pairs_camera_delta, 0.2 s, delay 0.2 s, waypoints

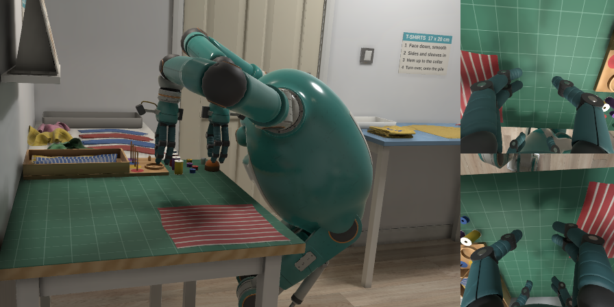R -45 2 1363, -10 97 20, 33 22 -92, 48, tips 0 -33 146, 12 32 147, -12 32 147. L -187 5 1307, -17 97 18, -33 -22 92, 47, tips 0 33 146, 12 -32 147, -12 -32 147. Base. Camera 412, 6 -97 -22

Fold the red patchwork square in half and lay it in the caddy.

R: position x=+7 y=+1 z=+0 rotation rx=-0.2 ry=+0.1 rz=-0.7 grip=+1 thumb thumb_x=+0 thumb_y=+0 thumb_z=+0 index index_x=+0 index_y=+0 index_z=+0 middle middle_x=+0 middle_y=+0 middle_z=+0 | L: position x=+8 y=+2 z=+1 rotation rx=+0.3 ry=+0.2 rz=-0.5 grip=+1 thumb thumb_x=+0 thumb_y=+1 thumb_z=+0 index index_x=+0 index_y=+0 index_z=+0 middle middle_x=+0 middle_y=-1 middle_z=+0 | base forward=+0 left=-1 turn_left=+0.0
